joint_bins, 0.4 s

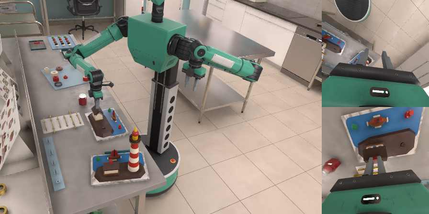R joints 58 27 -75 107 -118 96 -81, 500 -62 125, 0 1 -100, 41 91 1, 13. L joints 106 100 -78 135 -71 111 -143, 306 451 410, 0 -2 -100, 1 100 -2, 40. Torso joints 810. Base. Camera 1384 1017 1085, -68 -47 -56, -62 78 10

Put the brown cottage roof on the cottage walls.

127 128 127 126 126 126 127 1 128 128 128 128 128 128 128 93 128 128 128 128
